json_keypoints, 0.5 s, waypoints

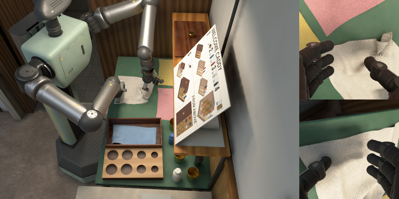R 277 135 836, -21 46 -86, -34 79 51, 55, tips 0 -37 145, 23 36 146, 0 36 147, -23 35 147. L 441 239 885, -2 19 -98, -19 -96 -19, 47, tips 0 33 145, 23 -32 147, 0 -32 147, -23 -31 146. Base. Camera 908 -696 2065, -28 55 -78, 89 45 0
{"right": {"points": [301.7, 79.2, 939.4, 289.7, 105.2, 817.0, 264.4, 164.6, 855.0], "thumb": [0.0, -37.0, 144.5], "index": [23.0, 35.6, 146.4], "middle": [0.0, 35.5, 146.7], "ring": [-23.0, 35.4, 146.7]}, "left": {"points": [443.3, 215.6, 1003.2, 434.3, 206.7, 879.3, 447.1, 271.0, 891.7], "thumb": [0.0, 32.8, 144.7], "index": [23.0, -31.6, 146.6], "middle": [0.0, -31.5, 146.6], "ring": [-23.0, -31.3, 146.4]}, "base": [0.0, 0.0, 0.000]}

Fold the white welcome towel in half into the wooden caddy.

{"right": {"points": [300.5, 78.2, 937.0, 288.5, 102.2, 813.4, 261.9, 165.5, 854.1], "thumb": [0.0, -41.1, 145.4], "index": [23.0, 35.5, 146.0], "middle": [0.0, 35.4, 146.4], "ring": [-23.0, 36.1, 146.7]}, "left": {"points": [446.1, 208.1, 1002.9, 436.4, 194.3, 879.4, 453.3, 258.9, 889.3], "thumb": [0.0, 32.8, 144.8], "index": [23.0, -31.4, 146.6], "middle": [0.0, -31.1, 146.8], "ring": [-23.0, -31.6, 146.5]}}
